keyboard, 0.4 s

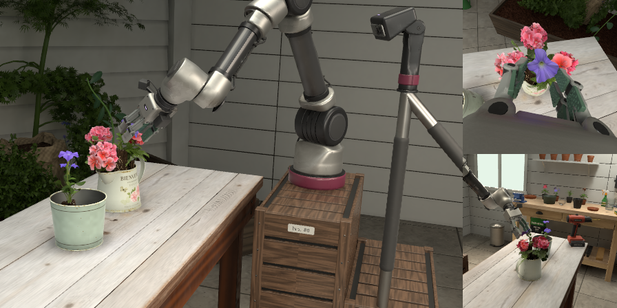R -249 335 1533, -58 67 45, 68 10 72, 53. Camera 563, 1 24 97, 100 -4 0

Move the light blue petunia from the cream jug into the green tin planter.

> d4 r18 w8 k1 q8 j1 x5
